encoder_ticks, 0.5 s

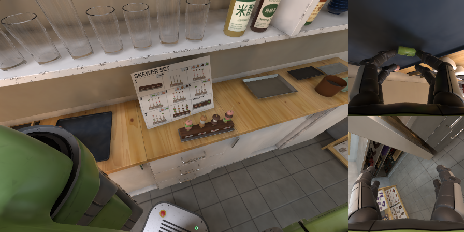R joints 47 -13 47 90 83 131 -16, 214 -615 101, -44 -61 -66, -1 74 -68, 126, tips 18 -74 147, 18 74 147, -18 74 147, -18 -74 147. L joints 74 -11 32 103 147 107 55, 219 655 31, 17 54 -82, -95 31 0, 42, tips 19 29 147, 18 -29 147, -18 -29 147, -18 29 147. Torso joints 676. Base. Head 19 52. Camera 102 25 666, 58 20 -79, 33 -94 0
2586,1902,2578,3068,2993,3536,1863,126,18,-74,147,18,74,147,-18,74,147,-18,-74,147,2887,1919,2407,3216,3721,3261,2668,42,19,29,147,18,-29,147,-18,-29,147,-18,29,147,676,0,0,2048,2270,2643

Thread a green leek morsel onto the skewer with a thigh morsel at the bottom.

2586,1901,2579,3069,2992,3536,1863,126,18,-74,147,18,74,147,-18,74,147,-18,-74,147,2886,1919,2401,3216,3726,3248,2676,17,19,17,144,18,-12,142,-18,-13,142,-18,13,142,676,0,0,2048,2271,2642
